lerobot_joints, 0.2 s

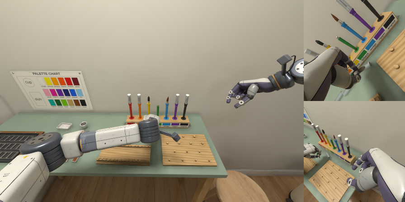R joints 72 60 -46 76 109 -82 11, 585 -333 262, -25 57 -79, 95 31 -8, 13, tips 15 27 125, 15 67 126, 6 43 74, -10 40 66, -21 39 59. L joints 70 20 -82 102 19 -83 64, 607 4 75, 31 15 -94, -93 23 -27, 2, tips 15 -34 124, 16 -58 126, 7 -44 66, -9 -40 59, -21 -40 53. Torso joints 626. Base. Camera 139 1 558, 84 1 -55, 1 -100 0
{"right_j1.pos": 72.1, "right_j2.pos": 60.3, "right_j3.pos": -45.8, "right_j4.pos": 76.4, "right_j5.pos": 108.5, "right_j6.pos": -82.3, "right_j7.pos": 11.4, "right_grip.pos": 13, "right_thumb_x.pos": 15.2, "right_thumb_y.pos": 27.5, "right_thumb_z.pos": 124.6, "right_index_x.pos": 15.4, "right_index_y.pos": 66.8, "right_index_z.pos": 125.6, "right_middle_x.pos": 6.3, "right_middle_y.pos": 43.3, "right_middle_z.pos": 73.9, "right_ring_x.pos": -9.8, "right_ring_y.pos": 40.3, "right_ring_z.pos": 66.0, "right_little_x.pos": -21.4, "right_little_y.pos": 39.3, "right_little_z.pos": 59.5, "left_j1.pos": 69.7, "left_j2.pos": 20.4, "left_j3.pos": -82.3, "left_j4.pos": 102.1, "left_j5.pos": 18.6, "left_j6.pos": -83.1, "left_j7.pos": 64.4, "left_grip.pos": 2, "left_thumb_x.pos": 14.9, "left_thumb_y.pos": -34.4, "left_thumb_z.pos": 124.2, "left_index_x.pos": 16.0, "left_index_y.pos": -58.2, "left_index_z.pos": 125.8, "left_middle_x.pos": 6.7, "left_middle_y.pos": -44.0, "left_middle_z.pos": 66.1, "left_ring_x.pos": -9.4, "left_ring_y.pos": -40.2, "left_ring_z.pos": 58.7, "left_little_x.pos": -21.1, "left_little_y.pos": -40.0, "left_little_z.pos": 53.2, "t1.pos": 626.4, "forward.pos": 0.0, "left.pos": 0.0, "turn_left.pos": 0.0}

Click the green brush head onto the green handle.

{"right_j1.pos": 72.1, "right_j2.pos": 60.3, "right_j3.pos": -45.8, "right_j4.pos": 76.4, "right_j5.pos": 108.5, "right_j6.pos": -82.4, "right_j7.pos": 11.4, "right_grip.pos": 13, "right_thumb_x.pos": 15.3, "right_thumb_y.pos": 27.1, "right_thumb_z.pos": 124.7, "right_index_x.pos": 15.3, "right_index_y.pos": 66.8, "right_index_z.pos": 125.6, "right_middle_x.pos": 6.2, "right_middle_y.pos": 43.6, "right_middle_z.pos": 73.5, "right_ring_x.pos": -9.8, "right_ring_y.pos": 40.3, "right_ring_z.pos": 66.2, "right_little_x.pos": -21.2, "right_little_y.pos": 39.3, "right_little_z.pos": 59.5, "left_j1.pos": 68.0, "left_j2.pos": 20.9, "left_j3.pos": -79.3, "left_j4.pos": 104.4, "left_j5.pos": 14.6, "left_j6.pos": -85.1, "left_j7.pos": 71.8, "left_grip.pos": 0, "left_thumb_x.pos": 15.8, "left_thumb_y.pos": -42.0, "left_thumb_z.pos": 122.2, "left_index_x.pos": 17.1, "left_index_y.pos": -50.7, "left_index_z.pos": 123.6, "left_middle_x.pos": 6.6, "left_middle_y.pos": -44.0, "left_middle_z.pos": 64.8, "left_ring_x.pos": -10.4, "left_ring_y.pos": -41.2, "left_ring_z.pos": 58.0, "left_little_x.pos": -21.1, "left_little_y.pos": -41.0, "left_little_z.pos": 52.4, "t1.pos": 626.4, "forward.pos": 0.2, "left.pos": 0.0, "turn_left.pos": 0.0}
